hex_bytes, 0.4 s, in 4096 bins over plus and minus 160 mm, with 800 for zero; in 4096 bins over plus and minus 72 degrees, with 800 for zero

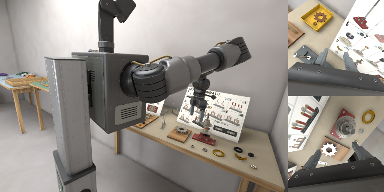R 340 345 813, 0 100 0, 15 0 -99, 100. L -169 331 1302, 9 79 61, 99 0 -15, 50. Base. Camera 488, 1 27 96, 100 -5 0

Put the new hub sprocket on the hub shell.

55D5E0A657FB8068851708008008008008008008C7800800800
